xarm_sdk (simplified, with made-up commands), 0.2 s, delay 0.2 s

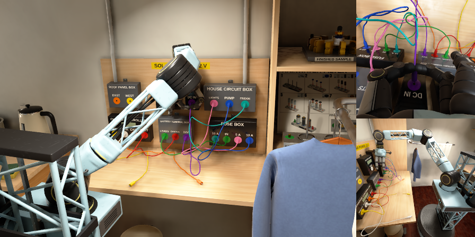R 763 -189 280, 13 -5 -99, -16 98 -7, 0, tips 0 -13 159, 30 95 176, 0 7 162, -30 95 176. Base. Camera -755 -720 836, 87 34 -35, 35 -94 -5
arm.set_servo_cartesian([762.8, -189.1, 279.7, -175.9, 6.8, -170.3])
arm.set_gripper_position(0)
arm.move_thumb(0.0, -13.4, 159.0)
arm.move_index(30.3, 94.7, 176.2)
arm.move_middle(0.0, 7.4, 161.6)
arm.move_ring(-30.3, 94.6, 175.8)
base.move(0.0, 0.0, 0.0)

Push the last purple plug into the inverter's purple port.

arm.set_servo_cartesian([774.3, -186.3, 279.5, -175.9, 6.8, -170.3])
arm.move_thumb(0.0, -2.2, 151.8)
arm.move_index(30.3, 95.0, 175.7)
arm.move_middle(0.0, -10.6, 149.5)
arm.move_ring(-30.3, 94.7, 175.8)
